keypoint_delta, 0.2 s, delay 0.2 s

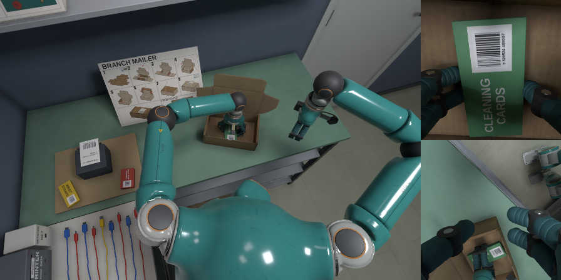R 316 694 402, 0 100 -1, -44 0 -90, 31, tips 0 -24 145, 12 23 147, -12 24 147. L 113 937 531, 0 100 0, -99 0 16, 53, tips 0 37 145, 12 -34 147, -12 -31 146. Base. Camera 959, 1 89 46, 100 -1 0

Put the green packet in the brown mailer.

R500500500498500496502500504t500501500i500500500m500500500 L500499500493501501507501499t500504500i500496500m500496500 B500500500
